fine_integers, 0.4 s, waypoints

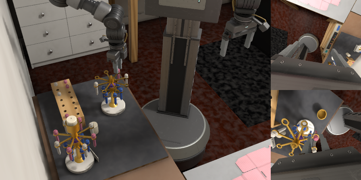R 365 -248 206, 0 0 -100, -98 19 0, 27. L 420 249 443, 0 0 -100, 67 -74 0, 110. Base. Camera 1465 125 1116, -72 -19 -67, -25 97 0
36490,-24791,20637,20025,-24187,-15,2695,41961,24865,44256,-29296,-11345,21,11000,0,0,0

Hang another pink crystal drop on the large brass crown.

39731,-28249,24069,19686,-24474,-2,2995,41944,24880,44272,-29297,-11346,17,11000,30,0,0
